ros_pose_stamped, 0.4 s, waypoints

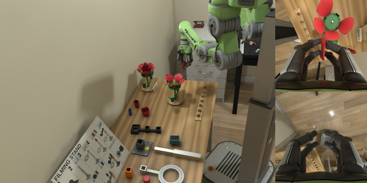R 282 -497 262, 0 0 -100, -99 -17 0, 18, tips 18 -17 147, 18 17 147, -18 17 147, -18 -17 147. L 422 27 264, -9 17 -98, 99 8 -7, 0, tips 18 7 146, 18 -7 146, -18 -7 146, -18 7 146. Base. Camera -434 1219 1094, 63 -54 -56, -71 -69 -14
right_pose: {position: {x: 0.2820, y: -0.4970, z: 0.2618}, orientation: {x: 0.765, y: -0.644, z: -0.001, w: 0.001}}
right_gripper: {position: 0.0181}
right_thumb: {thumb_x: 0.0181, thumb_y: -0.0172, thumb_z: 0.1468}
right_index: {index_x: 0.0184, index_y: 0.0169, index_z: 0.1469}
right_middle: {middle_x: -0.0184, middle_y: 0.0169, middle_z: 0.1465}
right_ring: {ring_x: -0.0184, ring_y: -0.0169, ring_z: 0.1469}
left_pose: {position: {x: 0.4216, y: 0.0275, z: 0.2641}, orientation: {x: -0.676, y: -0.731, z: -0.035, w: 0.091}}
left_gripper: {position: 0.0000}
left_thumb: {thumb_x: 0.0185, thumb_y: 0.0067, thumb_z: 0.1458}
left_index: {index_x: 0.0184, index_y: -0.0072, index_z: 0.1459}
left_middle: {middle_x: -0.0184, middle_y: -0.0071, middle_z: 0.1458}
left_ring: {ring_x: -0.0184, ring_y: 0.0068, ring_z: 0.1458}
base: {forward: 0.0000, left: 0.0000, turn_left: 0.000}

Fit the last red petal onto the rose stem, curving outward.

right_pose: {position: {x: 0.2821, y: -0.4967, z: 0.2617}, orientation: {x: 0.766, y: -0.642, z: -0.001, w: 0.004}}
right_gripper: {position: 0.0183}
right_index: {index_x: 0.0184, index_y: 0.0168, index_z: 0.1470}
right_middle: {middle_x: -0.0184, middle_y: 0.0169, middle_z: 0.1462}
right_ring: {ring_x: -0.0184, ring_y: -0.0168, ring_z: 0.1469}
left_pose: {position: {x: 0.4606, y: 0.0923, z: 0.2528}, orientation: {x: -0.483, y: -0.864, z: 0.137, w: 0.038}}
left_thumb: {thumb_x: 0.0183, thumb_y: -0.0144, thumb_z: 0.1334}
left_index: {index_x: 0.0184, index_y: 0.0237, index_z: 0.1260}
left_middle: {middle_x: -0.0184, middle_y: 0.0236, middle_z: 0.1260}
left_ring: {ring_x: -0.0184, ring_y: -0.0239, ring_z: 0.1259}
